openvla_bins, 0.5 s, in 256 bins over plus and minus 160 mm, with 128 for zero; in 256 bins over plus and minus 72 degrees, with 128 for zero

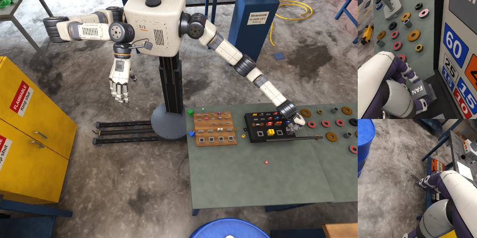R -205 -123 820, 4 50 86, -22 85 -48, 96, tips 15 -12 123, 21 106 124, 4 106 125, -13 107 122, -28 104 102. L 667 64 1152, 5 58 82, -100 8 0, 13, tips 15 -27 124, 16 -65 126, 6 -45 63, -10 -42 56, -22 -42 51. Base. Camera 2019, -4 -50 -86

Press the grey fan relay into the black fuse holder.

128 128 128 128 128 128 255 128 128 128 128 128 128 128 128 128 128 128 128 128 128 128 128 129 130 128 128 128 0 128 128 128 128 128 128 128 128 128 128 128 128 128 128 128 128 128 128
